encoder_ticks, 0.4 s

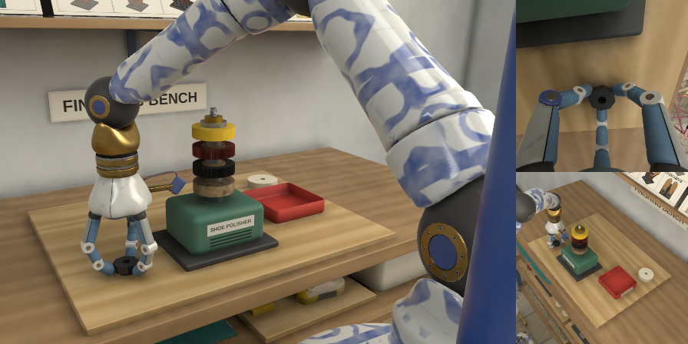R joints 2 43 38 94 -32 54 -101, 516 200 28, 0 -1 -100, -85 52 -1, 34, tips 0 -25 146, 22 12 146, -22 13 146. Torso joints 460. Base. Camera -166 352 393, 83 -47 -30, -49 -87 2
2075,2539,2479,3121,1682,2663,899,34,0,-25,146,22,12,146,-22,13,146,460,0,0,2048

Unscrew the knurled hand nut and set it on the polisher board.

2084,2527,2487,3117,1696,2676,892,41,0,-28,147,26,14,147,-24,14,146,460,0,0,2048
